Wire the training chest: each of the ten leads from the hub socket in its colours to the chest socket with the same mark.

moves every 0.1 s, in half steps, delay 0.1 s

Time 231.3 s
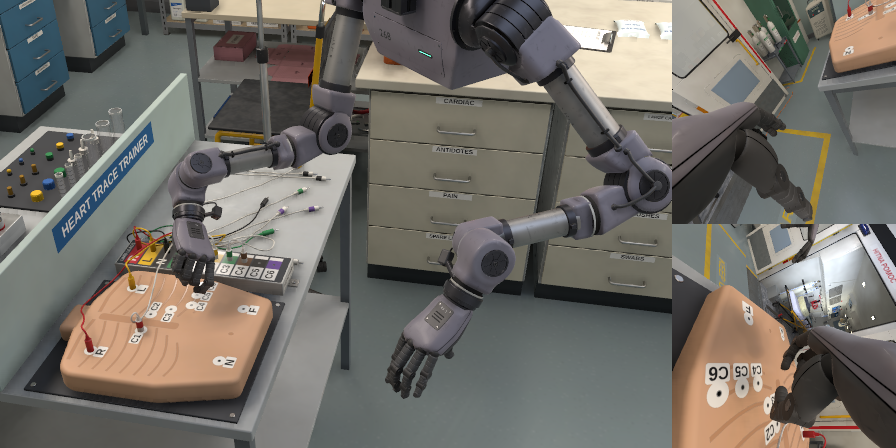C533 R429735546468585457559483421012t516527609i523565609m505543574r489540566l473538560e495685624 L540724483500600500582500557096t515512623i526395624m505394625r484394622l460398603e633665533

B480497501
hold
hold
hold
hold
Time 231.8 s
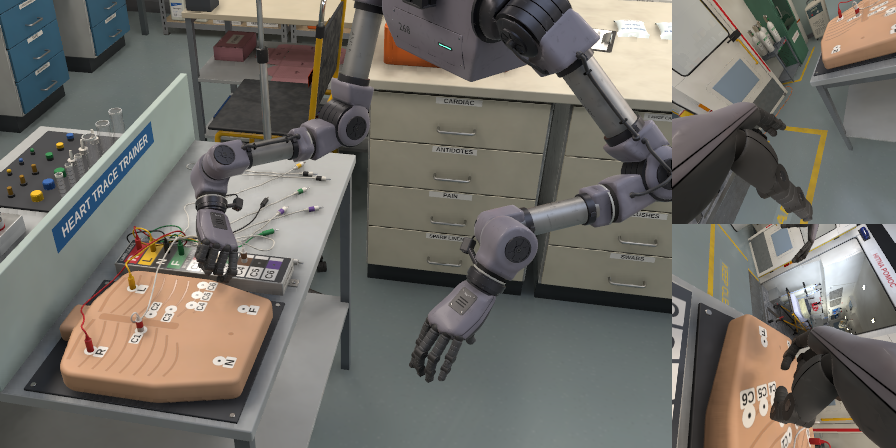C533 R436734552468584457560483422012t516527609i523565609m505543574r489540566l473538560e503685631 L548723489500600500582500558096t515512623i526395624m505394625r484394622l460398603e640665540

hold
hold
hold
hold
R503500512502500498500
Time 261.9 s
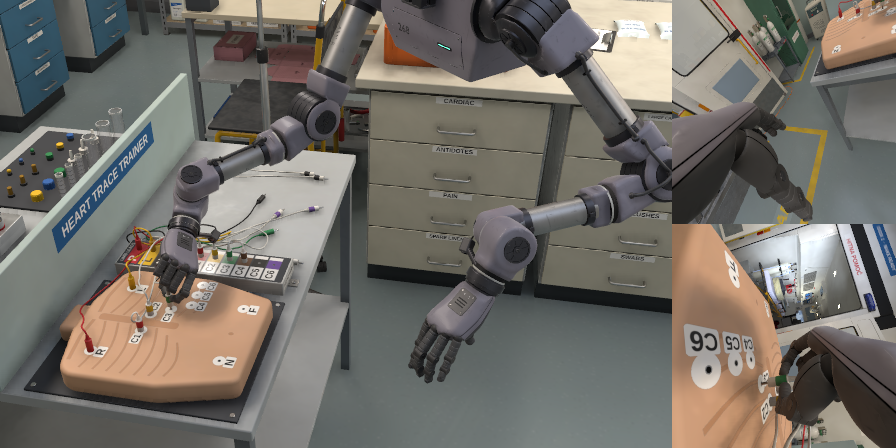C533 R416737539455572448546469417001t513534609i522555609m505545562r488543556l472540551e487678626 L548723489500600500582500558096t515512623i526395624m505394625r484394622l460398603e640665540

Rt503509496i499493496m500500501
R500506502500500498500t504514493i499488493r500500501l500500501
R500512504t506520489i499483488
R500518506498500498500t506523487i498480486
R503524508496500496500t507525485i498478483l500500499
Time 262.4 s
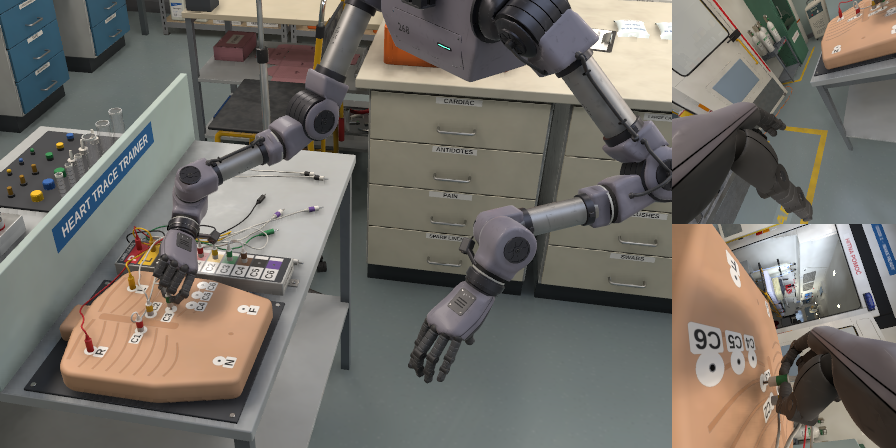C533 R416738540455573448546468417000t512535608i522555610m505545563r488543556l472540552e486678626 L548723489500600500582500558096t515512623i526395624m505394625r484394622l460398603e640665540

R501528510496500496500t508527483i498476480r500500499
R499528512496498496500i498475480m500500499
R501528514498500496500
R503526514t510524484
R503522514
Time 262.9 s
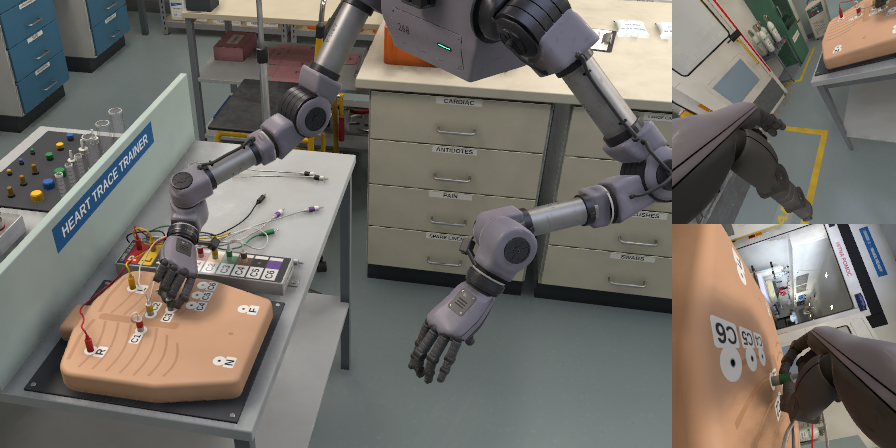C533 R416741540458571444545462419000t509539607i522556610m505545563r488543556l472540551e482676626 L548723489500600500582500558096t515512623i526395624m505394625r484394622l460398603e640665540

R505524516
R505522518
R505522520
hold
R503522520
hold
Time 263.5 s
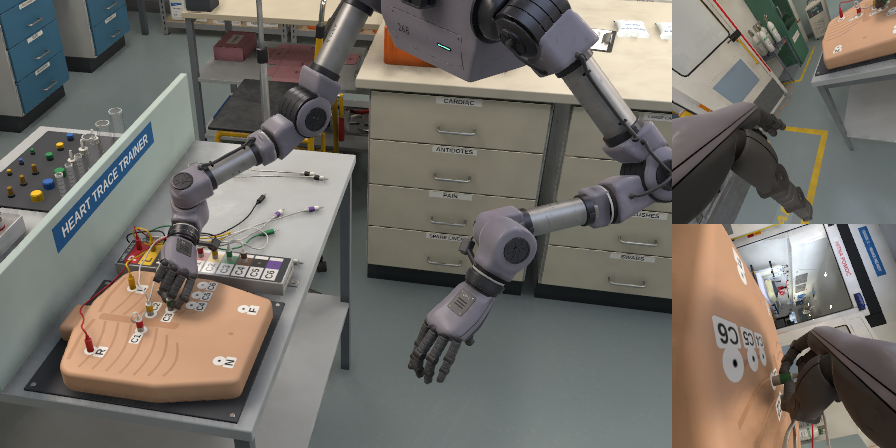C533 R416742540458571444545462419000t509540606i522557610m505545563r488543556l472540551e482676626 L547723489500600500582500558096t515512623i526395624m505394625r484394622l460398603e640665540

hold
R501512510t510519488i498476483
R500502502t509515492i498480487m500500499r500501499l500501499
R498498500t509511495i499484491
R498498500t507509496i499487493
Rt506505497i499492495m500499502r500499502l500499502
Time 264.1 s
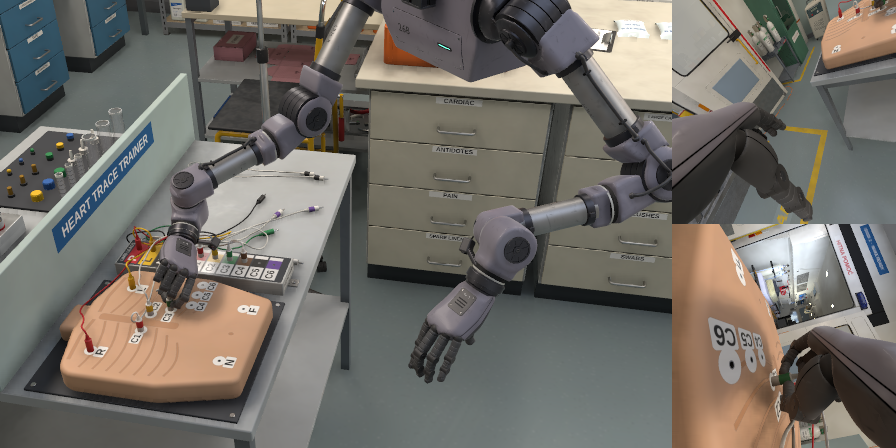C533 R416741540458572445544463418000t509538607i522556610m505545562r488544555l472541550e482676626 L548723489500600500582500558096t515512623i526395624m505394625r484394622l460398603e640665540

Rt505497500i500501498m500498507r500499505l500499505
Rt504492501i501507499m500500508r500498507l501498507
Rt504491502i501508500m500500510r500499506
Rt503493501i501507501m500501508r500499507l500499504
Rt502497500i500503501m500499507r500498505l500499503
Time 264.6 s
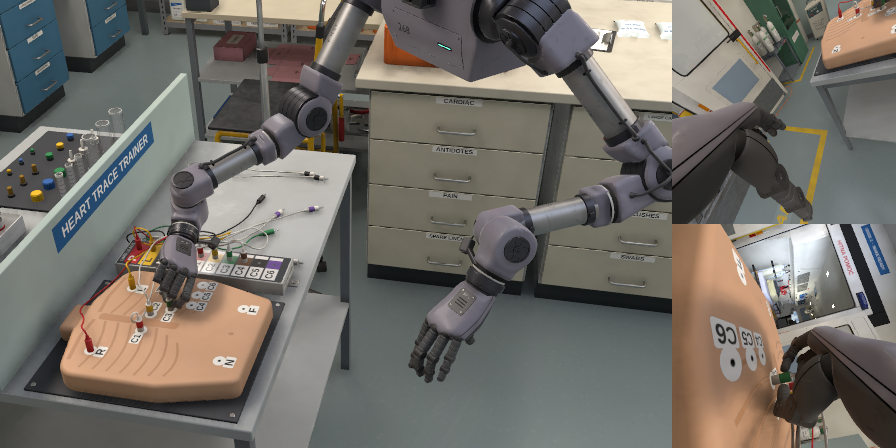C533 R416741540458572445545464418009t514530609i522563609m505544570r488542562l473539557e482676626 L548723490500600500582500558096t515512623i526395624m505394625r484394622l460398603e640665540

Rt501500499m500501506
Ri500499500m500501506
R504496496502500502500
R508492499506500506500i500500499
R516482505513500511500t500499500m500502503
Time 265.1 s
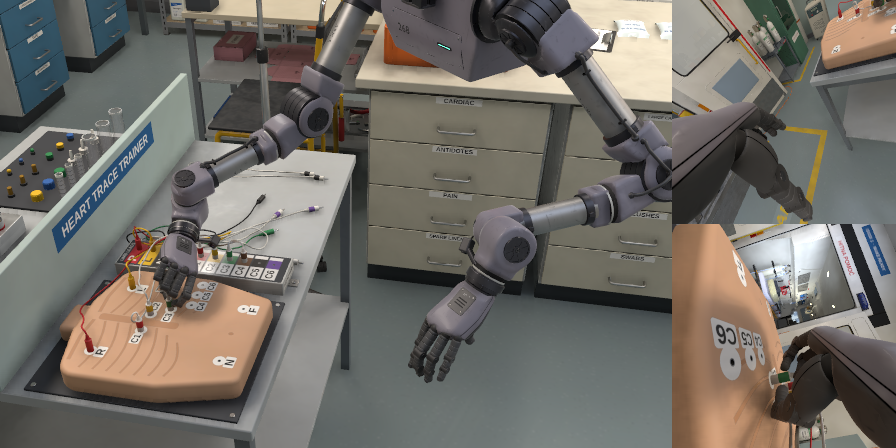C533 R416741541457572445545465418010t516529608i522564610m505543576r489540567l473538559e483677626 L548724490500600500582500558096t515512623i526395624m505394625r484394622l460398603e640665540

R525474516517498515500i500501500
R540472535517494517500m500500498
R554476553513486513500m500499496
R564486566507478508500t500501500i500499500
R571494576502472504500t500502500i500498500
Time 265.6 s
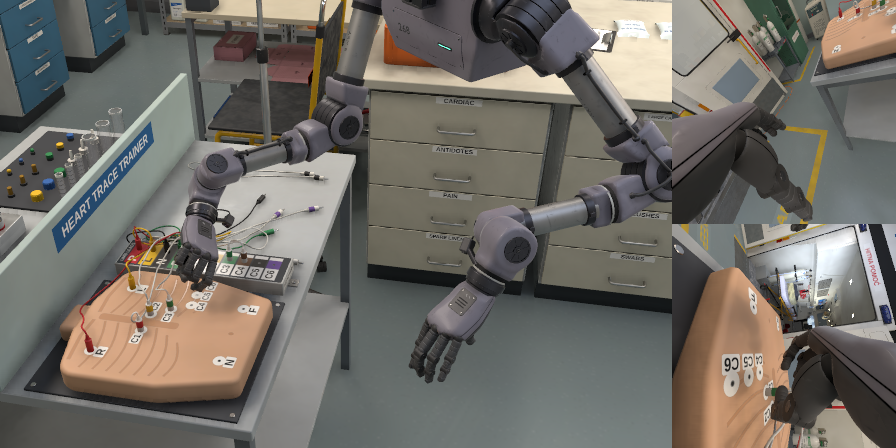C533 R426734549452573451554481418012t516528608i523565610m505544575r489540567l473538559e499685631 L548723489500600500582500558096t515512623i526395624m505394625r484394622l460398603e640665540

R575502579498470502500m500500499r500500499
R577506579498470500500t500503499i500498499m500500497r500500497l500500498
R577510579498468500500t500502500i500497500m500499500r500500499l500500501
R577512579498468500500t500499500i500499500m500500501l500500501
R577518579498468500500t500501500i500498500m500500499r500501499l500500499
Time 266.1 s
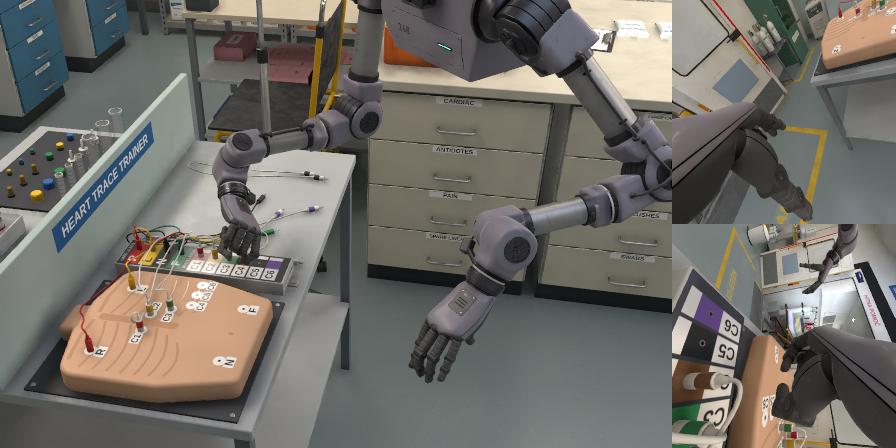C533 R447735569465572440574482435006t516531608i522562609m505543573r489540565l473538559e511690650 L548723489500600500582500558096t515512623i526395624m505394625r484394622l460398603e640665540

R577524579498468500500t500501500i500498500m500501500r500500501l500499500
R573534575496470500500t500504500i500497500l500500501
R567544570498472500500t500501500i500499500m500500501l500500501
R558550558498476498500t500502499i500498499m500500498r500500498l500501498
R549550547498480498500t500501500i500499500m500500501r500501500l500500499
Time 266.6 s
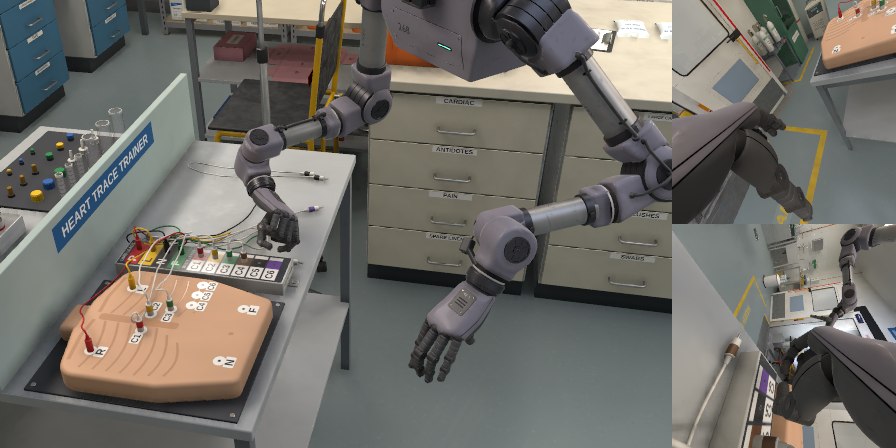C533 R466743589481571432589482457004t516533608i522559609m505544574r489540566l473537560e517689669 L548723489500600500582500558096t515512623i526395624m505394625r484394622l460398603e640665540

R532538534500486500500t500501500i500499500m500500501
R519526521t500501500i500498500m500500499r500500499l500500499
R507512508500496500500t500501501i500500501m500500501r500500501l500500501
R502504502t500502500i500498500m500500499r500499500l500500501
Rt499501501i500501501m500500501r500500501
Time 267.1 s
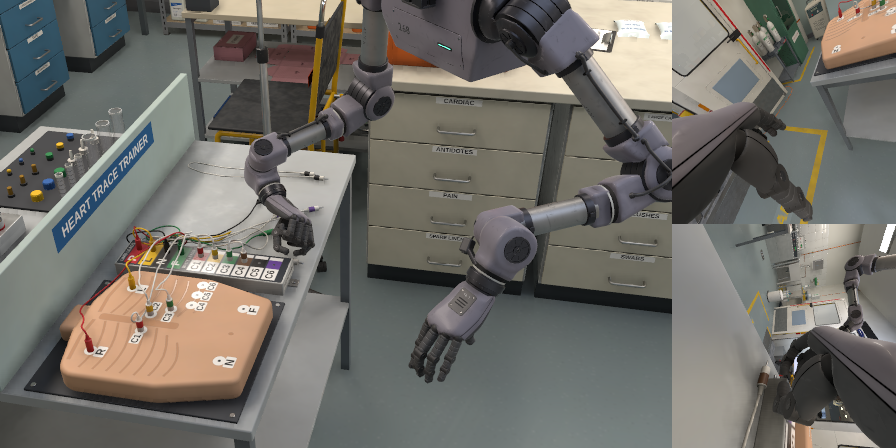C533 R473751595487570430592482465001t516534608i522557610m505544574r489540565l473538559e519688673 L548723489500600500582500558096t515512623i526395624m505394625r484394622l460398603e640665540

Ri500501500
hold
R499504492
R499510486
R499518482
R499522482500502500500
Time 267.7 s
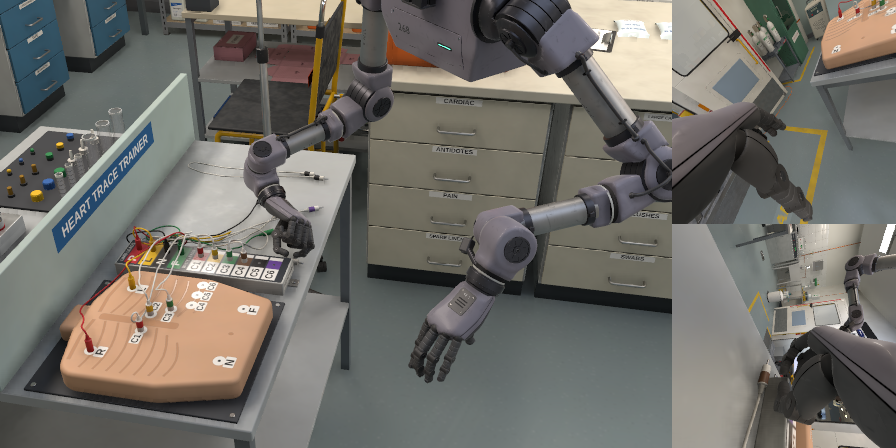C533 R473752593488570430592482466001t515535609i522558610m505544574r489540566l473538559e518689671 L548723489500600500582500558096t515512623i526395624m505394625r484394622l460398603e640665540

R499520490
R500518496t500499500
R500514504
R503508514
R504504524
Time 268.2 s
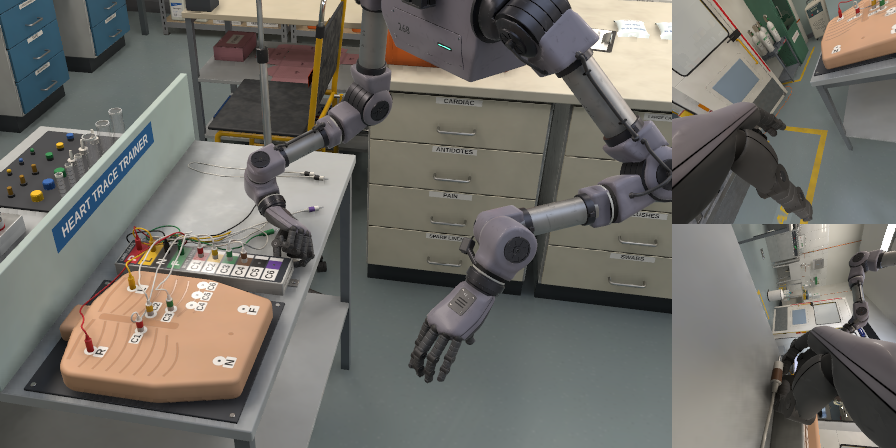C533 R473757592487570430592482465001t516535608i522558610m505544574r489540566l473538559e517689668 L548723489500600500582500558096t515512623i526395624m505394625r484394622l460398603e640665540

R504502528
R506500528
R506500528
R506500526
R503500520
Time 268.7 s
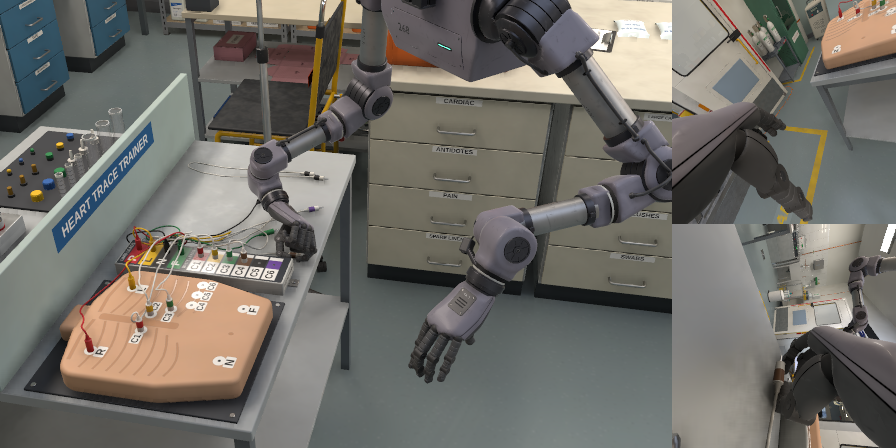C533 R474757598487570430592482465001t515535608i522558610m505544574r489540566l473538559e518688674 L548723489500600500582500558096t515512623i526395624m505394625r484394622l460398603e640665540

R503500512
hold
hold
hold
R497498490
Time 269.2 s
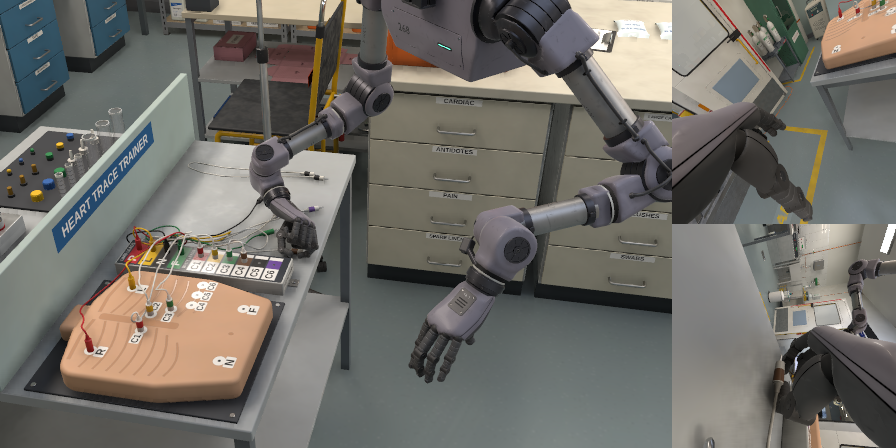C533 R475757601487570430592482465001t515535608i522558610m505544574r489540566l473538559e518687677 L548723489500600500582500558096t515512623i526395624m505394625r484394622l460398603e640665540

R495492482
R497476482
R497462490502502498500
R498464498505508492500
R496474500509516483500
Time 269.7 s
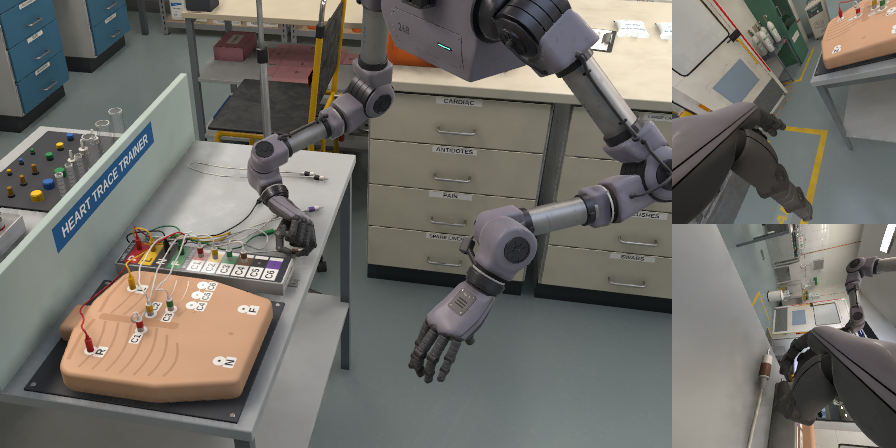C533 R474753598487570430592481464001t515535608i522558610m505544574r489540566l473538559e519688676 L548723489500600500582500558096t515512623i526395624m505394625r484394622l460398603e640665540

R494488502511524479500
R494494504513526477500
R494496504513526477500
R492496505513526477500
R492496505513526477500
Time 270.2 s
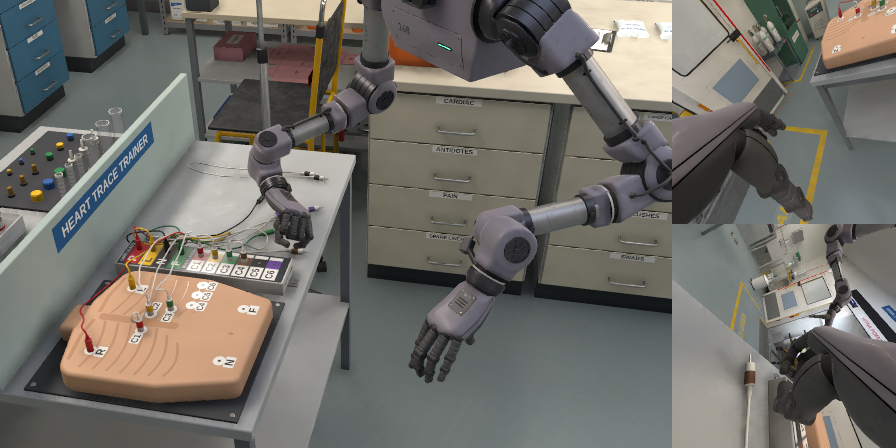C533 R472749599488579440578471445001t515535608i522558610m505544574r489540566l473538559e520687679 L548723489500600500582500558096t515512623i526395624m505394625r484394622l460398603e640665540

R494498506515528477500t500499500i500501500
R494500506515528477500
R494500506513526479500t500498500i500502500
R492500505513526479500
R492500505513526477500
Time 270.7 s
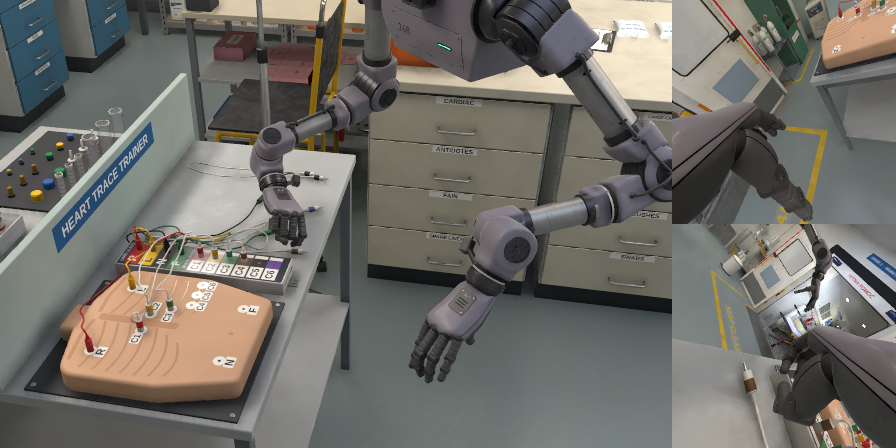C533 R471749601492588453555465425003t515534608i522559610m505544574r489540566l473538559e522686681 L548723489500600500582500558096t515512623i526395624m505394625r484394622l460398603e640665540

R494500504513526477500t500499500i500501500
R494500506513526477500t500499500i500501500
R494500506513526477500t500498500i500502500
R492500507515526477500
R492500505515526479500
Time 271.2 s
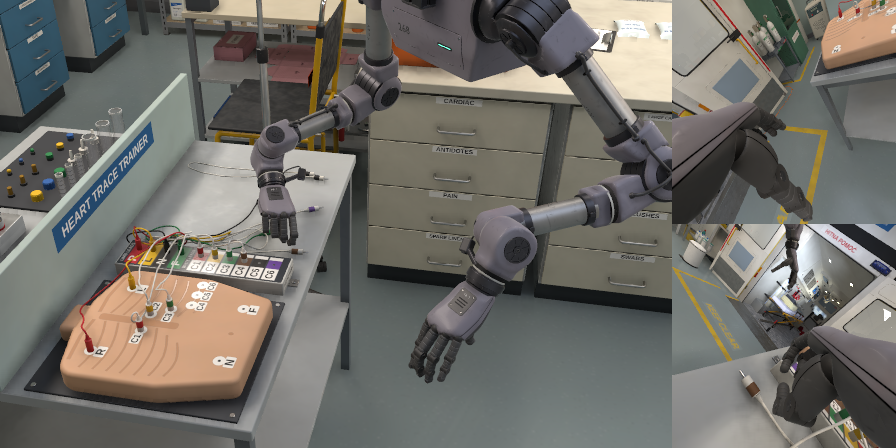C533 R469749603502594465527465410006t515532608i522561610m505544574r489540566l473538559e523686681 L548723489500600500582500558096t515512623i526395624m505394625r484394622l460398603e640665540

R494502504513526479500t500499500i500501500
R494502506513526477500t500498500i500501500
R492500507513526477500i500501500
R492500505513526479500i500502500
R492502505515526479500
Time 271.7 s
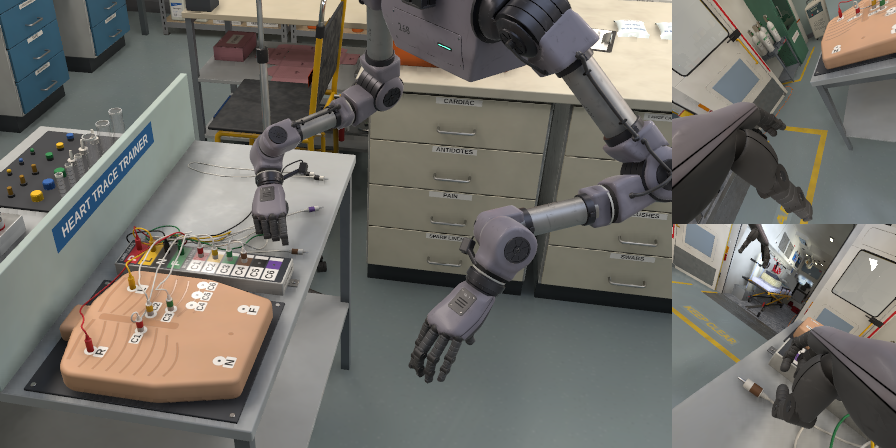C533 R468749605515595474498474403009t515529608i522563610m505544574r489540566l473538559e524686681 L548723489500600500582500558096t515512623i526395624m505394625r484394622l460398603e640665540

R492502507515526477500t500499501
R492502507513526477500
R493504509515526477500t500499500
R495506508515526477500
R494504506513526477500
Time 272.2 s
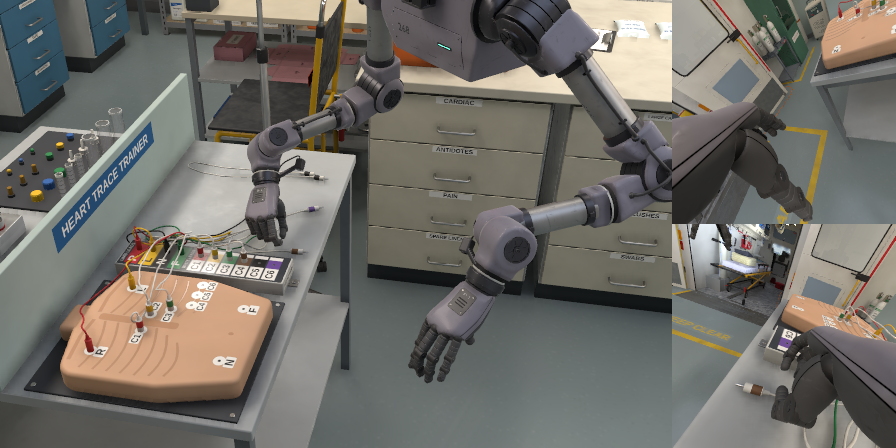C533 R467750607530594481471490405011t515528609i522565610m505544574r489540566l473538559e524687679 L548724489500600500582500558096t515512623i526395624m505394625r484394622l460398603e640665540

R494504506513526479500
R494504506513522481500
R494504504511518483500
R496504502507514488500
R498502502504510494500
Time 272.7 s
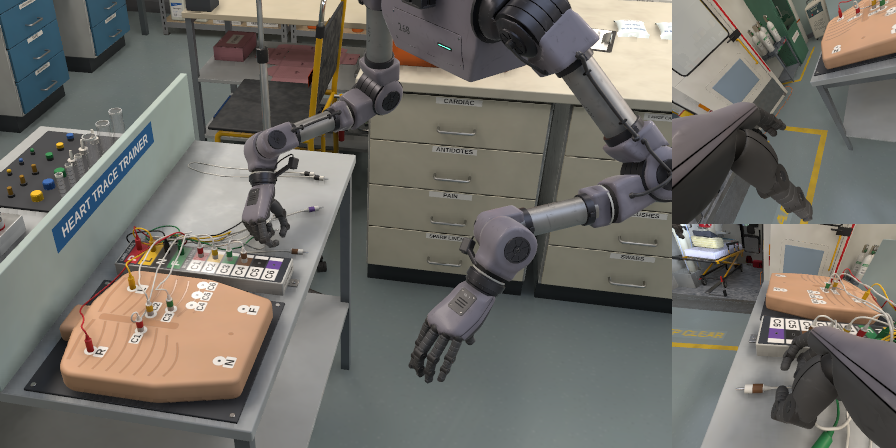C533 R466751609543589483452507413011t515528608i522565610m505544574r489540566l473538559e524687677 L548723489500600500582500558096t515512623i526395624m505394625r484394622l460398603e640665540

R500502502502504498500
hold
hold
hold
R508502497500496500500
R518506495500492500500
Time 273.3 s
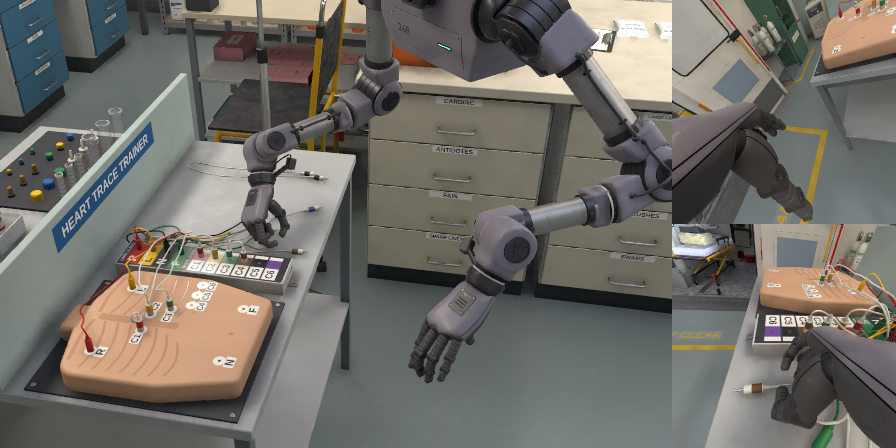C533 R466751609545588483448510415011t515528608i522565610m505544574r489540566l473538559e524687677 L548723489500600500582500558096t515512623i526395624m505394625r484394622l460398603e640665540

R531514490500486500500
R539522489500482500500
R532526492500486500500
R516528497
R506524500
